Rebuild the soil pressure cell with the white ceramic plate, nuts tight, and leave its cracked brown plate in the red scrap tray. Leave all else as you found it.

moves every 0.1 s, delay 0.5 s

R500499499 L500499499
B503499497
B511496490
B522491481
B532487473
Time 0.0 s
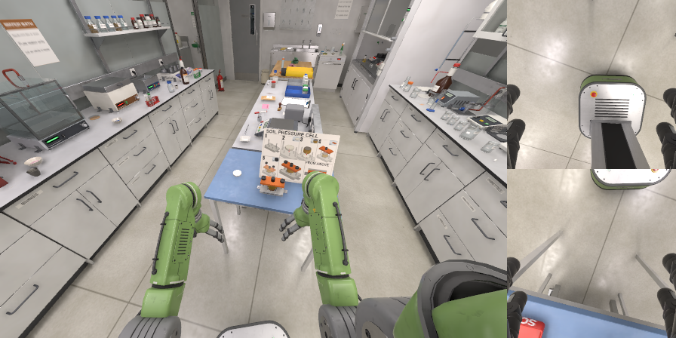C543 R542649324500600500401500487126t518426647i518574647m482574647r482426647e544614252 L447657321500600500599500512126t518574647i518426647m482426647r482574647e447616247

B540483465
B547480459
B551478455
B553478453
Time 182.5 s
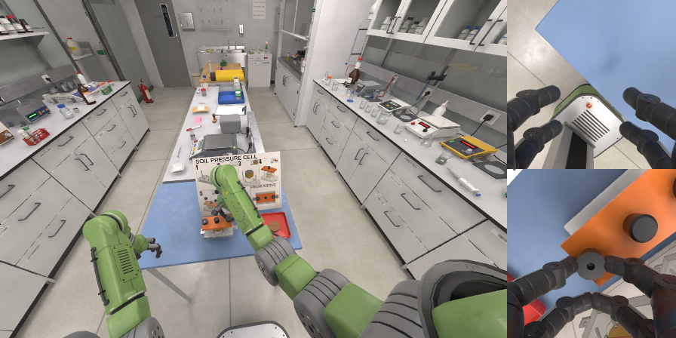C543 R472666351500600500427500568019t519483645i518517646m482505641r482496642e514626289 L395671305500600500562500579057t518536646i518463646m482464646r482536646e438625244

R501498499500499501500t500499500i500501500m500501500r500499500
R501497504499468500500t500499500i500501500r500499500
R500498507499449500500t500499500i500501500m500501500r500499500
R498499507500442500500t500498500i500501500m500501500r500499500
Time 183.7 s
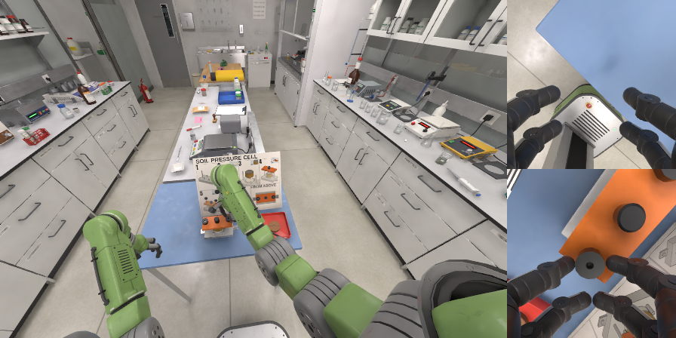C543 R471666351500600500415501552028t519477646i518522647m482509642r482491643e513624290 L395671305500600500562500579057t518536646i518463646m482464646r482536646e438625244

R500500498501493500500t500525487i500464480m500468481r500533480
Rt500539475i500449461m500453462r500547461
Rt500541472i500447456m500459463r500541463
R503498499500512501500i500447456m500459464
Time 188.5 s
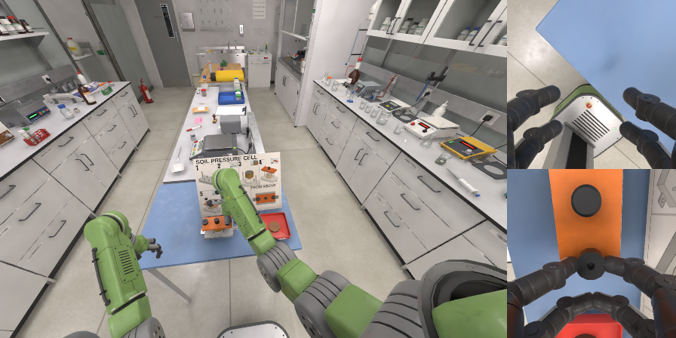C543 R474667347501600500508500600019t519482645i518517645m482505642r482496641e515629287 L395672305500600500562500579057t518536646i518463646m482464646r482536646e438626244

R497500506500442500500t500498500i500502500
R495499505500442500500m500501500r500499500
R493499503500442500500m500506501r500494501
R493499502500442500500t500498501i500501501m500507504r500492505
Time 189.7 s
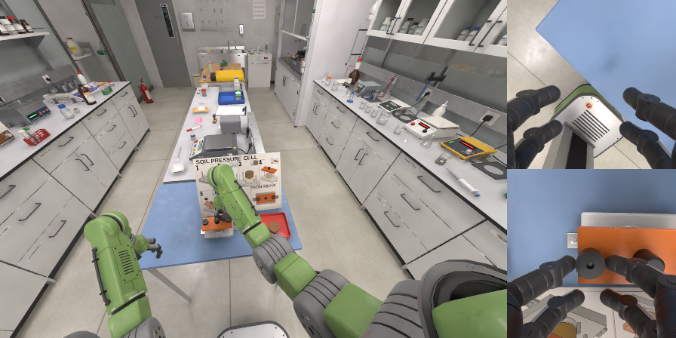C543 R467667352500600500408500461023t519481647i518520647m482515647r482485647e511622291 L395672305500600500562500579057t518536646i518463646m482464646r482536646e438626244

R504498499501524500500t499530484
R508498500500546500500m500470480r500530479
R509499499500556500500i500460476
R509499498500557500500
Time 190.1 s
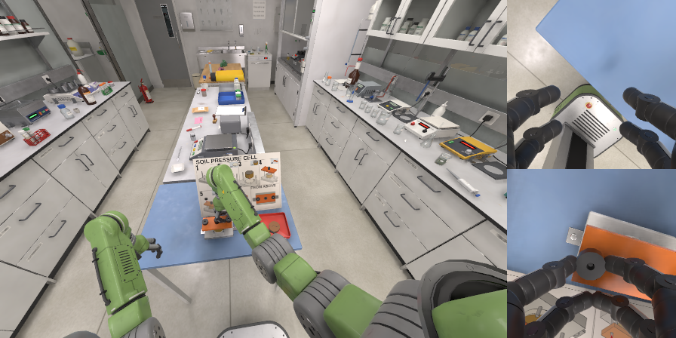C543 R467668352499600500409499458019t519482646i518518646m482505642r482495642e511622290 L395672305500600500562500579057t518536646i518463646m482464646r482536646e438626244

R509498496500558500500t501529485m500471481r500529480
R508498494500558500500
R506499493500558500500
R505499492500557501500
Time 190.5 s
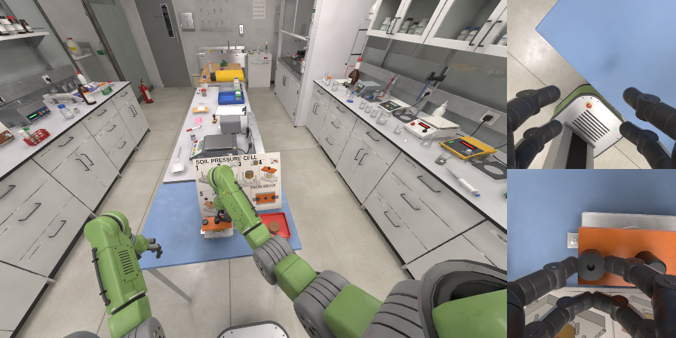C543 R469668352500600500400500502019t518482646i518518646m482505642r482496642e512624290 L395672305500600500562500579057t518536646i518463646m482464646r482536646e438626244

R503498491500557501500i500461477r500529481
R501499491500554500500t500522490i500469485m500477487r500523487
R500498494500535500500t500508497i500489496m500492496r500508496
R500498497500511500500t500499500i500500501m500501500r500500499
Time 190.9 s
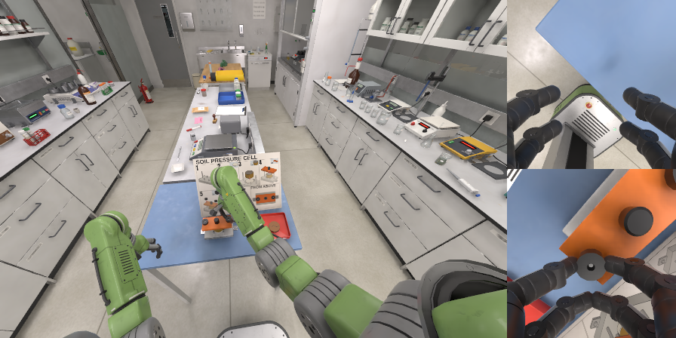C543 R472668350501600501437500578019t519482646i518518646m482505642r482496642e514627288 L395672305500600500562500579057t518536646i518463646m482464646r482536646e438626244

R501498502500480500500t500499500i500501500r500499500
R501497506500455500500t500498500i500501500m500501500r500499500
R500498508499444500500t500498500i500501499m500501500r500499500
R498499508499442500500t500496499i500504499m500506500r500494500
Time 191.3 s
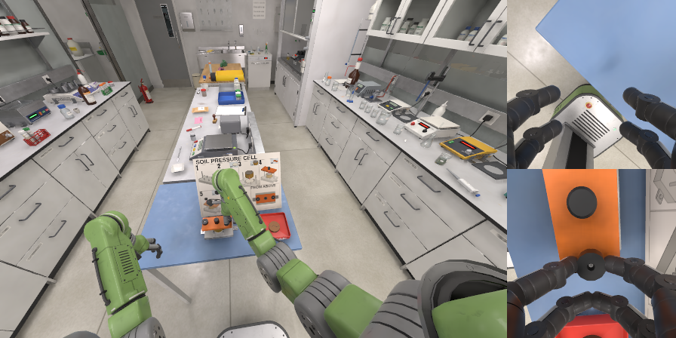C543 R473668347501600500512500599020t519482646i518518646m482505643r482495643e515629287 L394672305500600500562500579057t518536646i518463646m482464646r482536646e438626244

R496500506500442500500t500496500i500504500m500511502r500488502
R495499504500442501500i500502500m500512503r500487503
R493499502500442500500t500500501m500509503r500490503
R493499502500442500500t500502500i500498500m500500501r500500501
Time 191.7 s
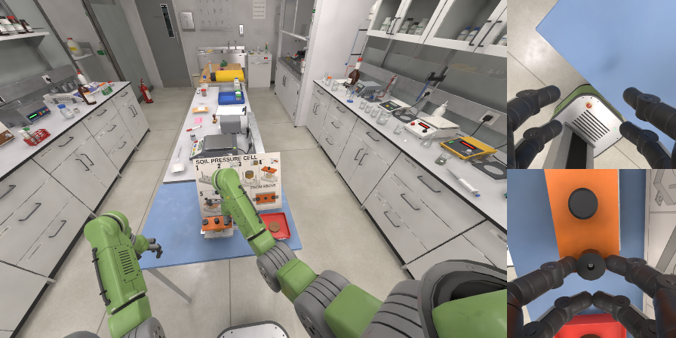C543 R473667349501600500473500596025t519479647i518520647m482508643r482493643e514627288 L395672306500600500562500579057t518536646i518463646m482464646r482536646e438626244

R493500499500442500500t500508500i500496501m500497501
R493501498500446501500t500505500i500496500m500496500r500504500
R496501497500466501500t500505500i500496500m500496500r500504500
R499499498500488500500t500499500i500495500
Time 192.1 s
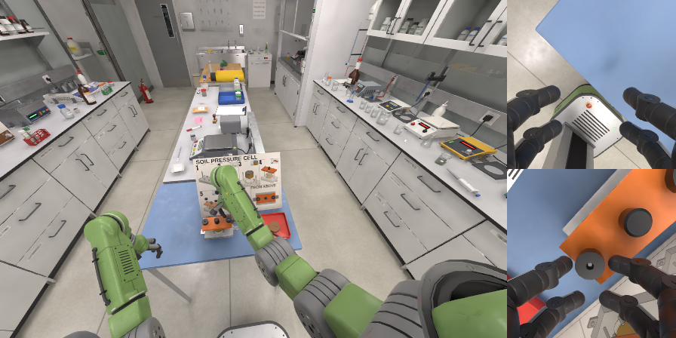C543 R470667352500600500405500531032t519475647i518523646m482520646r482480646e513624290 L395672305500600500562500579057t518536646i518463646m482464646r482536646e438626244

R500499499501498500500t500519492i500474489m500476489r500524489
Rt500536479i500454469m500456469r500543469
Rt500543470i500447455m500454458r500546459
R502499500500504500500t500539475i500452463m500463469r500536470
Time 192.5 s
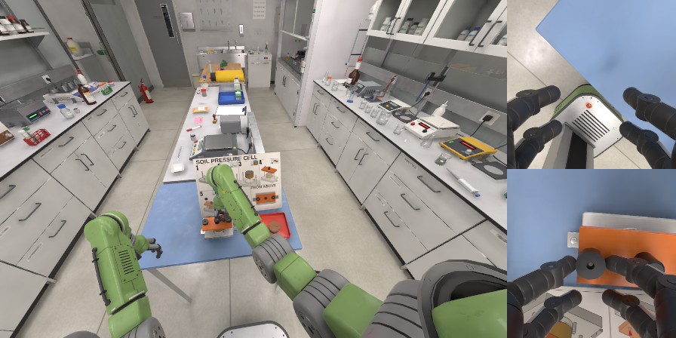C543 R467668352500600500407500462024t519480647i518520647m482517646r482483646e511622291 L395672305500600500562500579057t518536646i518463646m482464646r482536646e438626244

R505498500500524500500t499538477i500452465m500464472r500536473
R507498500500546500500t499537478r500535473
R509498499500556500500
R509498498500557501500
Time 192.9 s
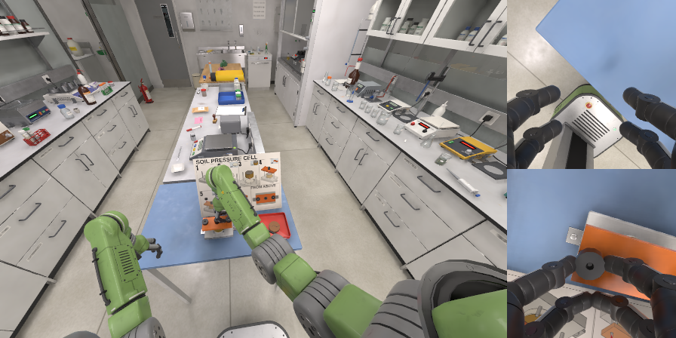C543 R467668352500600500409500458019t519482646i518517646m482504641r482495641e511622290 L395672305500600500562500579057t518536646i518463646m482464646r482536646e438626244

R509498496500557501500
R508498495500557500500t501536479i500453466m500465473r500535474
R506498494500558500500r500534474
R505498492500558500500
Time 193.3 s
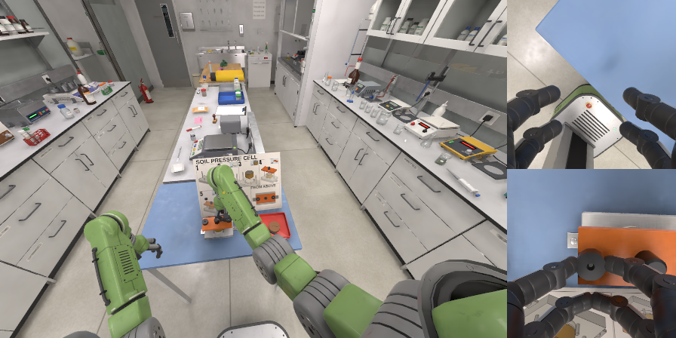C543 R469668352500600500400500503019t518482646i518517646m482504641r482495641e512624290 L395672305500600500562500579057t518536646i518463646m482464646r482536646e438626244

R504498491500557500500i500453467
R502498492500553500500t500528486i500462478m500472482r500527482
R501498494500536500500t500510496i500485495m500490495r500510495
R501497498500512500500t500499500i500500501m500499500r500500501
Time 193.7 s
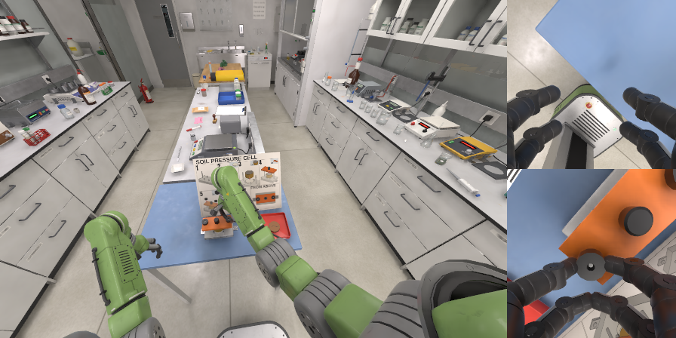C543 R473668350500600500446500584019t518482646i518517646m482504641r482495641e514627289 L395672305500600500562500579057t518536646i518463646m482464646r482536646e438626244

R501497502500480500500t500499500i500501500m500501500r500499500
R500498506500455501500t500499499i500501499m500501499r500499499
R499499507499444500500t500499499i500501499m500501499r500499499
R498499507500442500500t500498500i500503500m500502500r500498500
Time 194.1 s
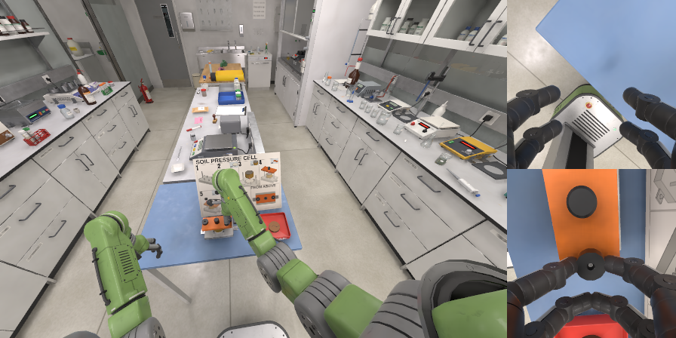C543 R473668347501600500511500599019t518482646i518517646m482505642r482495641e515629287 L395672305500600500562500579057t518536646i518463646m482464646r482536646e438626244

R496499506500441500500t500497500i500503500m500502500r500498500
R495499505500441500500i500502500
R493499503500442500500t500499500m500508502r500492502
R493499501500442500500t500501501i500497500m500506505r500494505
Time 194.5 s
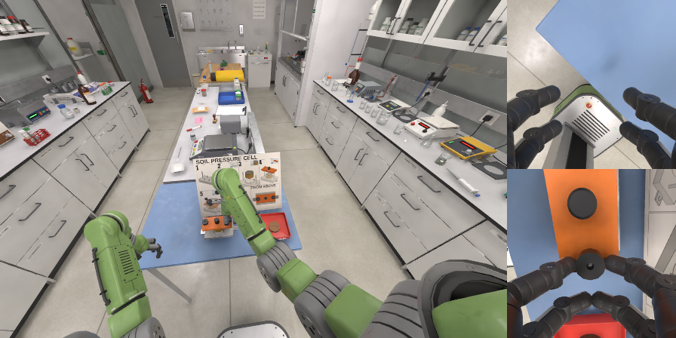C543 R473667349500600500473500596025t518479646i518520646m482507642r482493642e514627288 L395672306500600500562500579057t518536646i518463646m482464646r482536646e438626244

R493500499500442500500t500507501i500495500m500504504r500496504
R493501498500446500500t500509500
R496501497500466500500t500505500i500499500
R499500498500488501500t500508497i500486495m500487495r500513495
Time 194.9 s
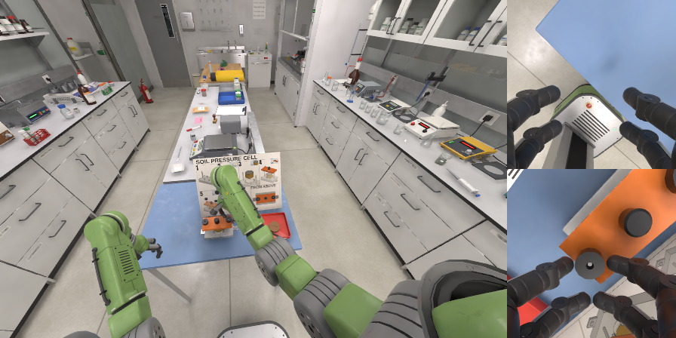C543 R470667352500600500405500530030t518476646i518522646m482510643r482489642e513624290 L395672305500600500562500579057t518536646i518463646m482464646r482536646e438626244

Rt500525487i500462479m500464479r500535479
R501499499t500538475i500449461m500453461r500547462
Rt500535479i500452466m500463470r500537471
R502498499500509500500t500531481i500455470m500467474r500533475
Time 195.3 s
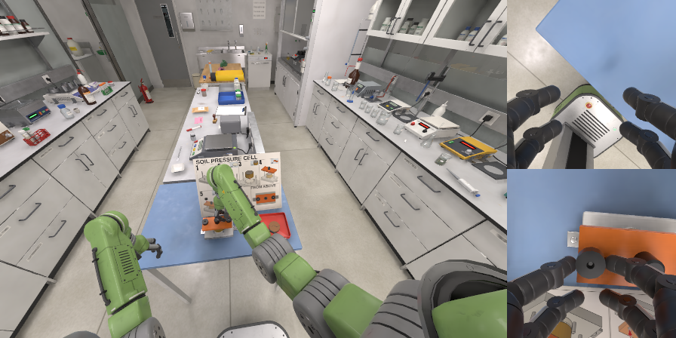C543 R467667352501600500407501462023t518481647i518520647m482515647r482485646e511622291 L395672305500600500562500579057t518536646i518463646m482464646r482536646e438626244

R505498500500531500500t500530483i500457472m500468476r500532477
R508498500500549500500t500529484i500458473m500469477r500531478
R509498499500556500500i500457473
R509498497500557500500
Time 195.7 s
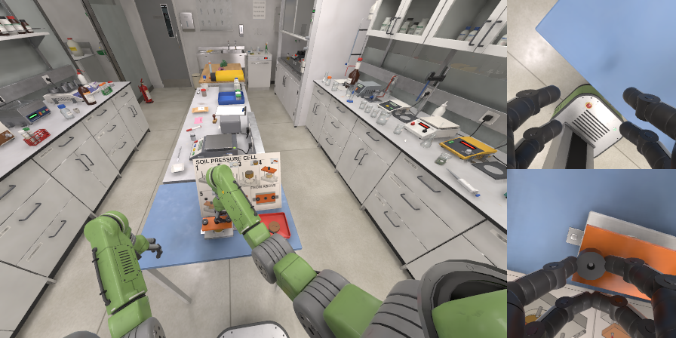C543 R467668352500600500409500458019t518483646i518518646m482504642r482495642e511622290 L395672305500600500562500579057t518536646i518463646m482464646r482536646e438626244

R509498495500557500500t501529484
R508499494500557500500
R506499492500557500500
R504498492500549500500t500519492i500472487m500480488r500520489
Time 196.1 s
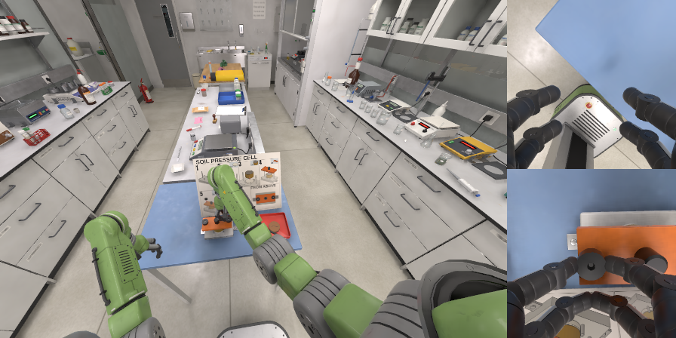C543 R470668352500600500402500519019t518483646i518518646m482504642r482495642e512624290 L395672305500600500562500579057t518536646i518463646m482464646r482536646e438626244

R502498495500529500500t500503499i500495499m500496499r500504499
R501498499500502500500t500499500i500501500m500501500r500499500
R499497503500472500500t500499500i500501500
R497498506500451500500t500499499i500501499m500501499r500499499
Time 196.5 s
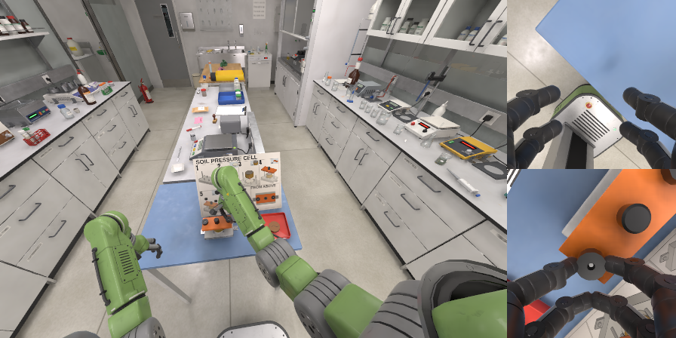C543 R473668350500600500441500580019t518483646i518518646m482504642r482495642e514627288 L395672305500600500562500579057t518536646i518463646m482464646r482536646e438626244

R495499506500443500500t500499499i500501499m500502499r500498499
R494499505500442500500t500497500i500503500m500503500r500497500
R493499503500442500500t500497500
R493499501500442500500t500498501i500497501m500506504r500494504
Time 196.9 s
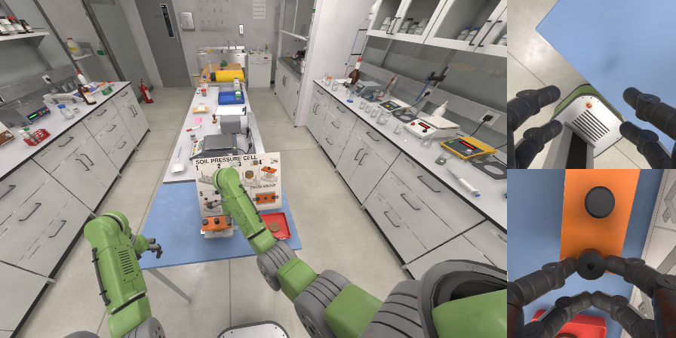C543 R473667350500600500455500589024t518480646i518520647m482507643r482493643e514627288 L395672305500600500562500579057t518536646i518463646m482464646r482536646e438626244

R493501498500442500500
R494501497500451500500t500499501i500495500
R497500497500473500500t500502499i500497499m500499500r500501500
Rt500517494i500476490m500478490r500522490
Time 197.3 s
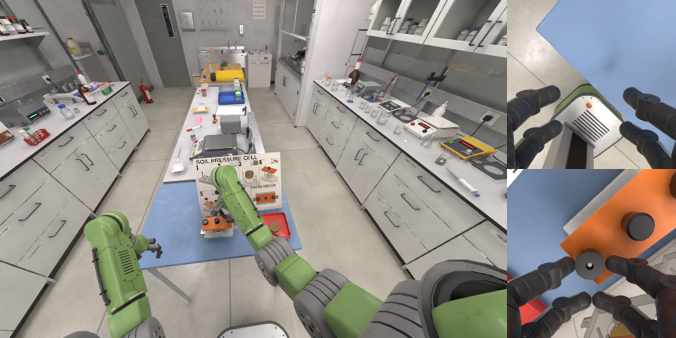C543 R470667352500600500403500524029t518477646i518522646m482509643r482490643e512624290 L395672305500600500562500579057t518536646i518463646m482464646r482536646e438626244

Rt500534483i500456471m500458470r500542471
R502499500t501543470i500445448m500451450r500549451
R503499500500507500500m500455454r500545455
R505498500500522500500t500542471i500445449m500454455r500545456
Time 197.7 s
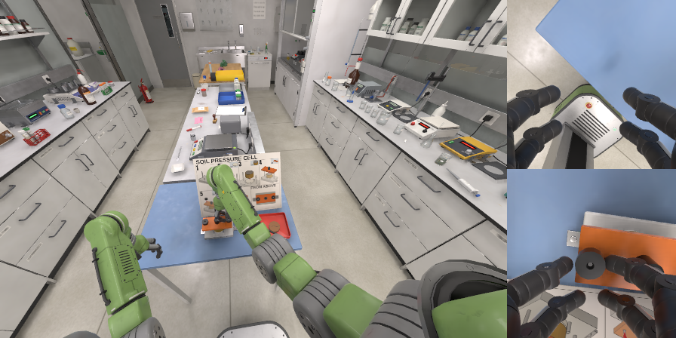C543 R467668352500600500408500460028t518476647i518519647m482514646r482486646e511622291 L395672305500600500562500579057t518536646i518463646m482464646r482536646e438626244

R506498500501535500500i500444448m500454454r500545455
R507498500501540500500i500444447
R501499499500500500500
hold
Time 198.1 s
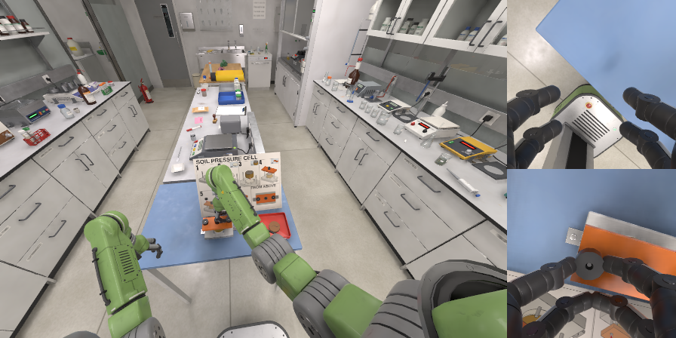C543 R467668352500600500409500459019t519482645i518516645m482504642r482496642e511622290 L395672305500600500562500579057t518536646i518463646m482464646r482536646e438626244

hold
hold
hold
R502499498500501500500
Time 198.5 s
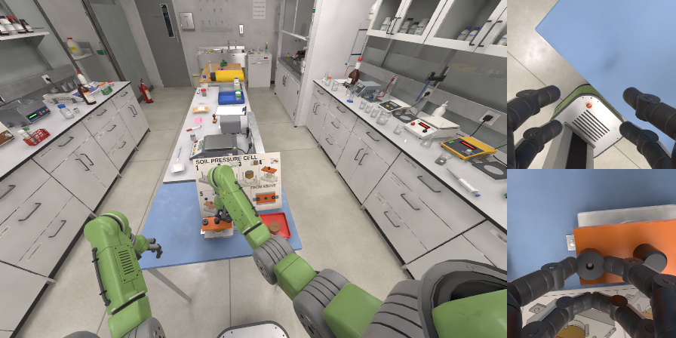C543 R469668352500600500400500502019t518482644i518517645m482504642r482496642e512623290 L395672305500600500562500579057t518536646i518463646m482464646r482536646e438626244

R503498498500510500500
R505498498500520499500
R505498498500525499500
R505498498500524500500
R504498498500515500500
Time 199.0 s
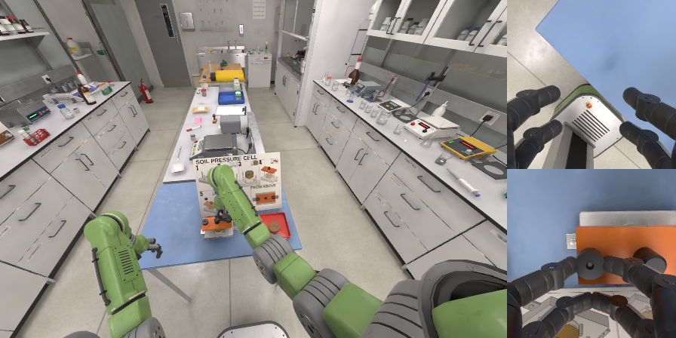C543 R468668352500600500401500487019t518482644i518516645m482504642r482496642e512623290 L395672305500600500562500579057t518536646i518463646m482464646r482536646e438626244

R502498499500506500500
R501499499500498500500
hold
hold
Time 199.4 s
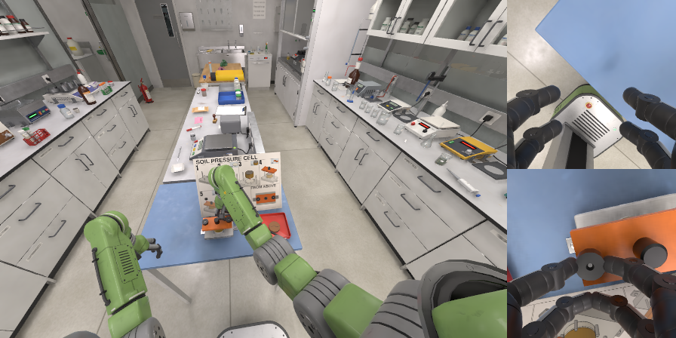C543 R470668352500600500402500519018t517482644i518516645m482504642r482496642e513624290 L395672305500600500562500579057t518536646i518463646m482464646r482536646e438626244

hold
hold
Rt502528486i500458474m500467476r500533477
R502498499t500505498i500491497m500493497r500507497
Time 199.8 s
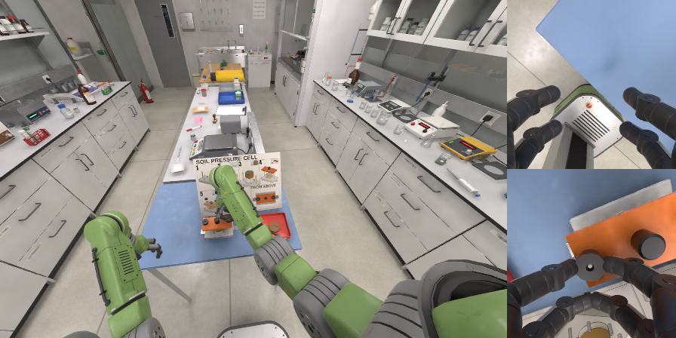C543 R470668352500600500402500520018t516482644i518516645m482504642r482496642e513624290 L395672305500600500562500579057t518536646i518463646m482464646r482536646e438626244

R502497499t500499500i500500501m500500501r500500501
R502496499t500499500i500501500m500501500r500499500
R501489499t500498500i500501499m500501499r500499499
R500483498500498500500t500501500i500497499m500498499r500502499
R495482495500482500500t500497500i500501499m500502499r500498499
R490485490500465500500t501494501i500506500m500513502r500487502
R487491487500454500500m500516503r500484503
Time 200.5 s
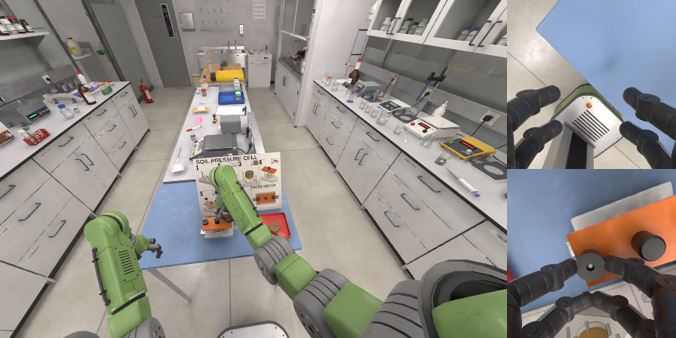C543 R470667352500600500402500520023t516480645i518519647m482506644r482494643e513624290 L395672305500600500562500579057t518536646i518463646m482464646r482536646e438626244

R486496486500450500500t502498501i500505501m500514503r500486503
R486499487500449500500t501500501m500508502r500492502
R486499487500448500500m500504501r500496501
R486499488500448500500i500501500
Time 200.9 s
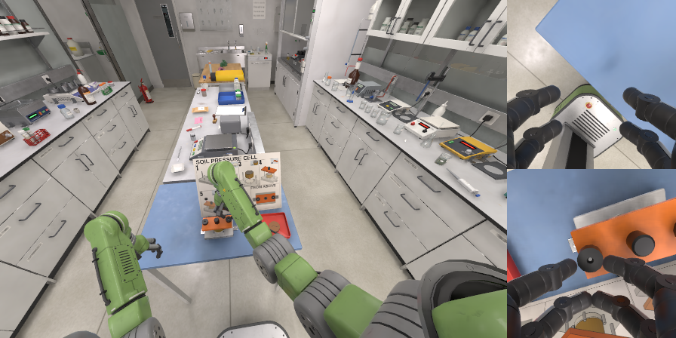C543 R468661351500600500400500502025t516478645i518519646m482508643r482492643e511621290 L395672305500600500562500579057t518536646i518463646m482464646r482536646e438626244

R485499488500448500500m500502500r500498500
R484499488500449500500
R484498489500449500500
R484498490500449500500
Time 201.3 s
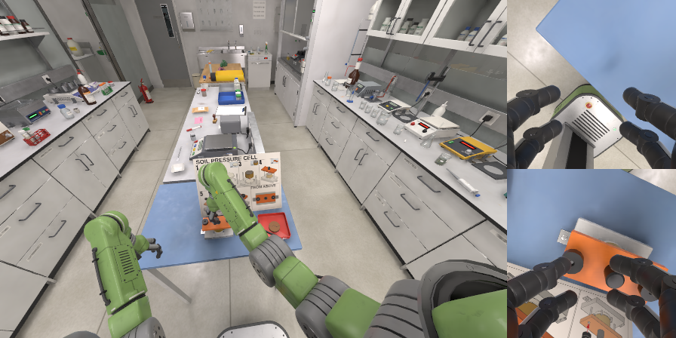C543 R461660345500600500432500426035t518474646i518525647m482524646r482476646e509618287 L395672306500600500562500579057t518536646i518463646m482464646r482536646e438626244

R484498492500448500500
R482498496500448500500
R481500501500451500500
R483504505500459501500
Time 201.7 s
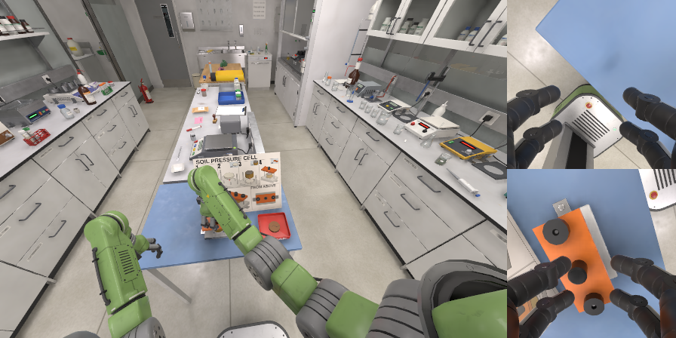C543 R454659340500600500503500400035t518475646i518526647m482526646r482474646e505615285 L395672306500600500562500579057t518536646i518463646m482464646r482536646e438626244

R487509505500470501500
R493511503500483501500
R499511501
R502510499501500501500
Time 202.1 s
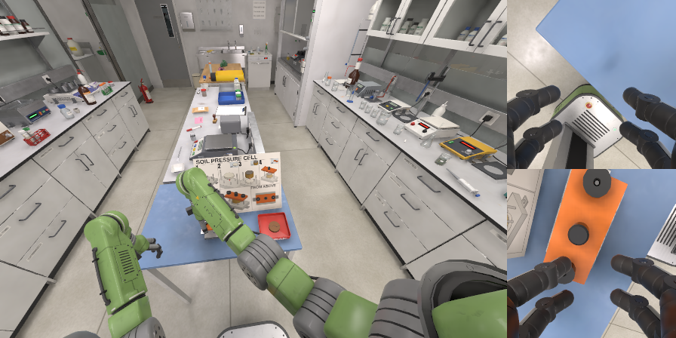C543 R446659338501600500566499425035t518475646i518526647m482526646r482474646e500609286 L395672306500600500562500579057t518536646i518463646m482464646r482536646e438626244

R502509499t500502500i500497500m500497500r500502500
R502507499t500508500i500492500m500492500r500507500
R501504499t500506500i500495500m500495500r500505500
R501501499t500513496i500482494m500482494r500518494
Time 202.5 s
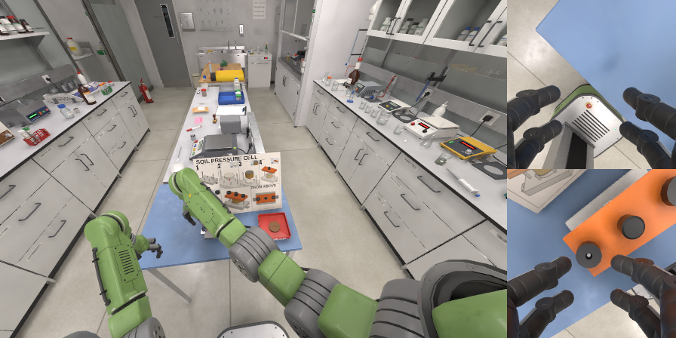C543 R441663340501600499589499455035t518475646i518526647m482526646r482474646e498608288 L395672305500600500562500579057t518536646i518463646m482464646r482536646e439626244

Rt500527486i500462478m500462478r500538479
Rt500540472i500447456m500450458r500550459
Rt500543468i500446451m500460462r500540463
R502499500500501500500t501544468i500445451m500459464r500541464
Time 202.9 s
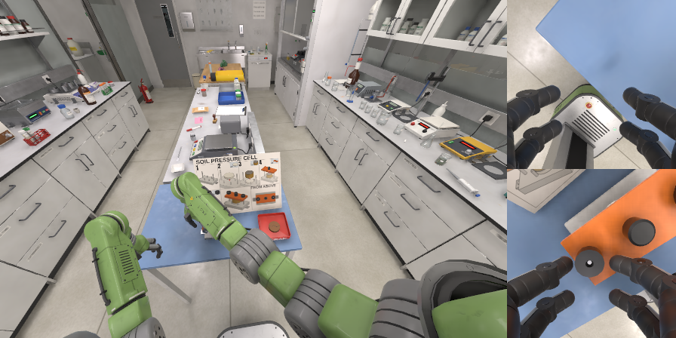C543 R441667340500600500589500454027t518479647i518521647m482522647r482478646e498610288 L395672306500600500562500579057t518536646i518463646m482464646r482536646e438626244

R502498501500508500500
R501498501500515500500t501542470i500444451
R501498502501519500500m500459463
R501498502501518500500
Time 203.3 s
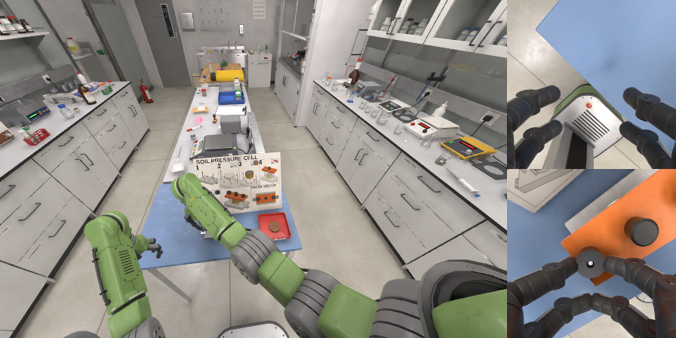C543 R441668340500600500589500454019t518483645i518517645m482504639r482495639e498610287 L395672306500600500562500579057t518536646i518463646m482464646r482536646e439626244

R502498501500512500500
hold
hold
R503498501501512500500
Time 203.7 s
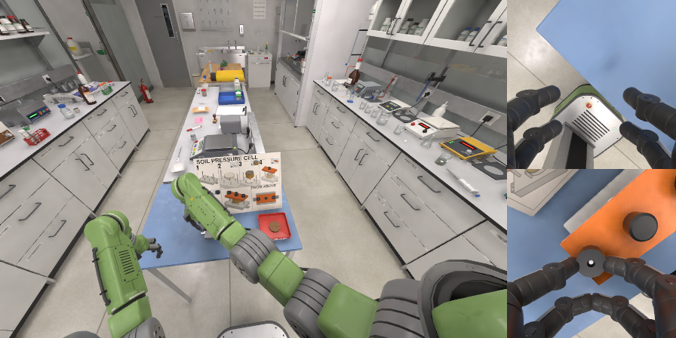C543 R441668340500600499579500439018t518483645i518518645m482504640r482495640e498610288 L395672306500600500562500579057t518536646i518463646m482464646r482536646e439626244

R502498503501524500500
R502498504501529499500
R502498503500527499500
R503498502500518500500
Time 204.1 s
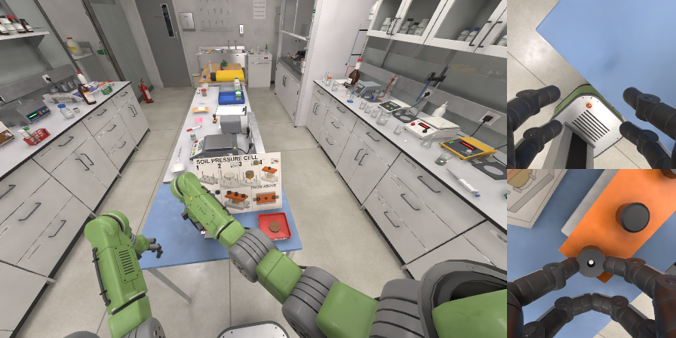C543 R440668341500600499573500432018t518483645i518518645m482504640r482495640e498610288 L395672305500600500562500579057t518536646i518463646m482464646r482536646e439626244

hold
hold
hold
R504498501501513500500
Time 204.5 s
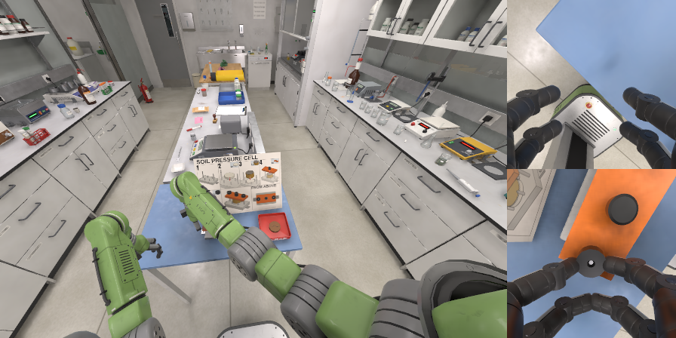C543 R440668342500600500548500413019t518483645i518517645m482504640r482495640e497609289 L395672305500600500562500579057t518536646i518463646m482464646r482536646e439626244

R503498503501525500500
R503498503500529499500
R504498503500527499500
R504498501500518500500
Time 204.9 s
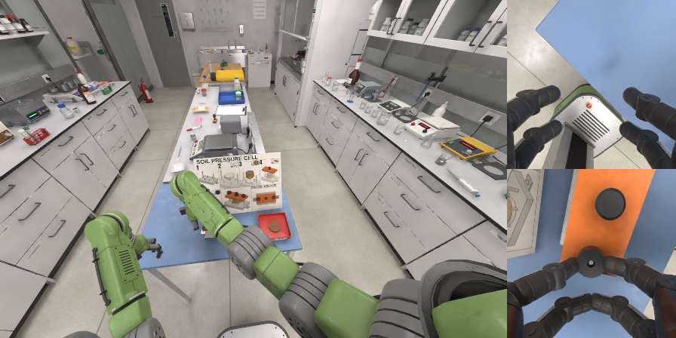C543 R439668342500600499540500408019t518483645i518517645m482504640r482495640e497609290 L395672305500600500562500579057t518536646i518463646m482464646r482536646e439626244

hold
hold
R502498500500509500500
R502498501500517500500
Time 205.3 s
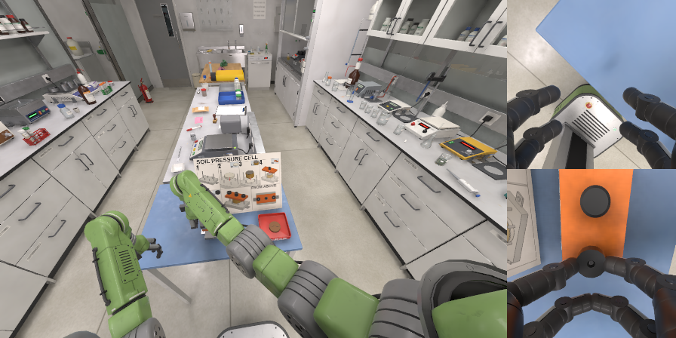C543 R439668344500600500504500400019t518483644i518518645m482504640r482495640e496609291 L395672305500600500562500579057t518536646i518463646m482464646r482536646e439626244

R502498501500519500500
R502498501500518500500
R502498500500512500500
hold
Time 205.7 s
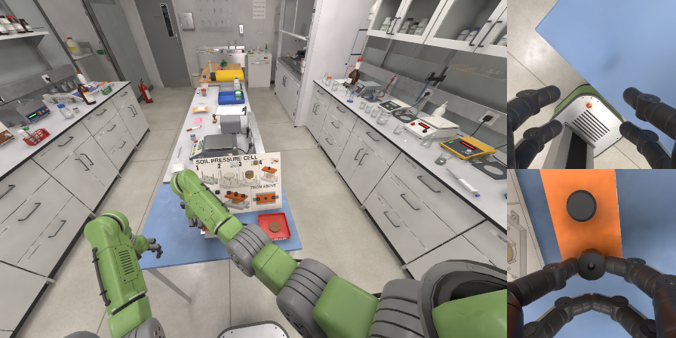C543 R439668344500600500497500400018t518483644i518518645m482504640r482495640e496609291 L395672305500600500562500579057t518536646i518463646m482464646r482536646e439626244

hold
R502498499500510500500
R503498500500517500500
R503498501500520500500
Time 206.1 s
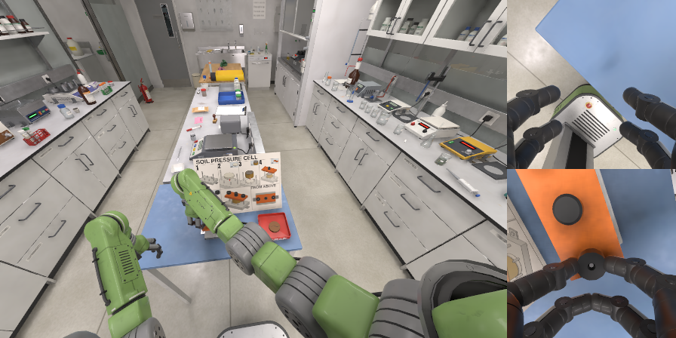C543 R439668346500600500472500404018t518483644i518518645m482504640r482495640e495609292 L395672305500600500562500579057t518536646i518463646m482464646r482536646e439626244

R503498501500519500500
R502497500501512500500
hold
R501498498500502500500
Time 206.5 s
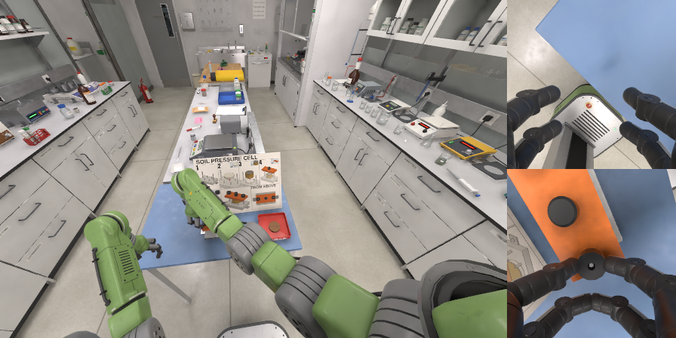C543 R440668346500600500461500408018t518483644i518518645m482504640r482495640e495609292 L395672305500600500562500579057t518536646i518463646m482464646r482536646e439626244

hold
Rt501534480i499452467m500466474r500534475
R501497498t500513495i500481492m500486493r500513493
Rt500499500i500500501m500499500r500501500
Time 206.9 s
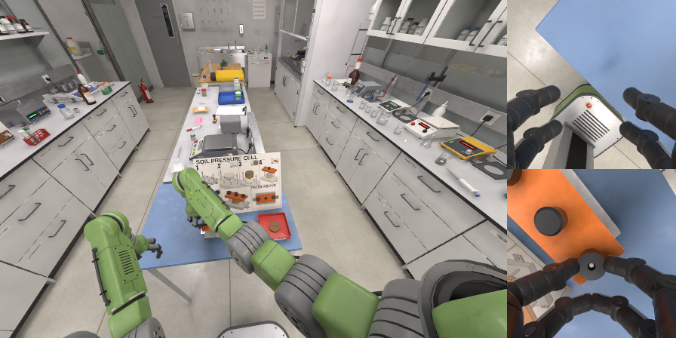C543 R440668347500600500446500416018t517483644i518518645m482504640r482495640e495609292 L395672305500600500562500579057t518536646i518463646m482464646r482536646e438626244

R501497499i500501500m500501500r500500499
R502495499t501499499i500501499m500501499r500500499
R502488499i500501499r500500499
R504481498t500500499i500501500m500501500r500499500
R518477492t500492501i500508501m500514503r500486503
